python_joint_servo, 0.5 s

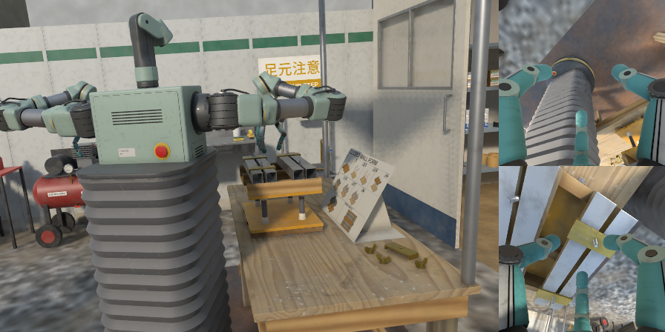R joints 83 59 -67 125 -133 134 89, 389 -285 299, 0 0 -100, -29 96 0, 62, tips 0 -39 146, 33 19 146, -34 20 147. L joints 105 82 -89 121 -126 128 -2, 350 424 314, 0 0 -100, 100 6 0, 84, tips 0 50 147, 43 -25 147, -43 -25 147. Torso joints 428. Base. Camera -1031 -499 537, 96 20 -21, 19 -98 -7
right.servo_j([1.457, 1.038, -1.165, 2.188, -2.316, 2.347, 1.560])
right.gripper.move(0.062)
right.move_thumb(0.000, -0.039, 0.146)
right.move_index(0.033, 0.019, 0.146)
right.move_middle(-0.034, 0.020, 0.147)
left.servo_j([1.831, 1.430, -1.557, 2.109, -2.199, 2.228, -0.035])
left.gripper.move(0.084)
left.move_thumb(0.000, 0.050, 0.147)
left.move_index(0.043, -0.025, 0.147)
left.move_middle(-0.043, -0.025, 0.147)
torso.move(0.428)
base.move(0.000, 0.000, 0.000)

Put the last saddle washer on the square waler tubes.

right.servo_j([1.439, 1.096, -1.138, 2.200, -2.319, 2.360, 1.524])
right.gripper.move(0.070)
right.move_thumb(0.000, -0.043, 0.146)
right.move_index(0.037, 0.021, 0.146)
right.move_middle(-0.038, 0.022, 0.147)
left.servo_j([1.830, 1.430, -1.555, 2.110, -2.199, 2.230, -0.035])
left.move_middle(-0.044, -0.026, 0.147)
